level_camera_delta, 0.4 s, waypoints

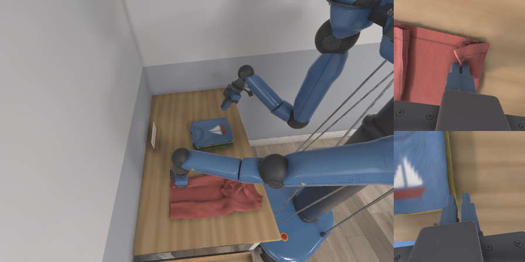R 106 696 764, -42 91 -4, -19 -4 98, 10. L -125 794 363, -14 99 -1, -10 0 100, 3. Base. Camera 815, -5 76 65, 100 6 0

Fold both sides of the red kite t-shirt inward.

R519500465512475501517 L500492496500501500499 B500500500
